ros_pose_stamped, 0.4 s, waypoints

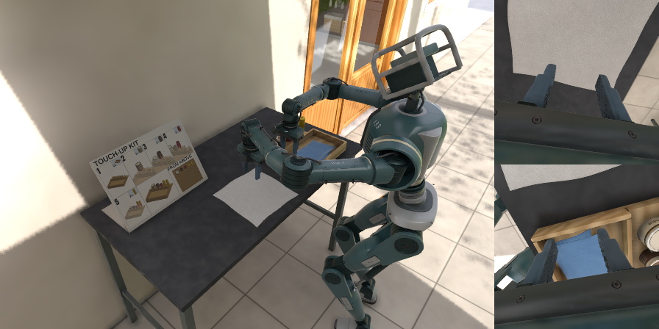R 450 4 140, -1 -1 -100, 94 -33 -1, 53. L 534 215 140, 0 0 -100, -95 32 0, 53. Base. Camera 88 1220 1014, 33 -72 -60, -91 -41 -1
right_pose: {position: {x: 0.4505, y: 0.0040, z: 0.1395}, orientation: {x: 0.816, y: 0.578, z: -0.009, w: 0.001}}
right_gripper: {position: 0.0535}
left_pose: {position: {x: 0.5338, y: 0.2147, z: 0.1399}, orientation: {x: -0.585, y: 0.811, z: -0.001, w: 0.000}}
left_gripper: {position: 0.0534}
base: {forward: 0.0000, left: 0.0000, turn_left: 0.000}

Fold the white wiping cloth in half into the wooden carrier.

right_pose: {position: {x: 0.4864, y: 0.0732, z: 0.1018}, orientation: {x: 0.819, y: 0.574, z: -0.005, w: 0.001}}
left_pose: {position: {x: 0.5633, y: 0.2843, z: 0.1026}, orientation: {x: -0.568, y: 0.823, z: -0.001, w: -0.001}}
base: {forward: 0.0002, left: 0.0002, turn_left: 0.000}
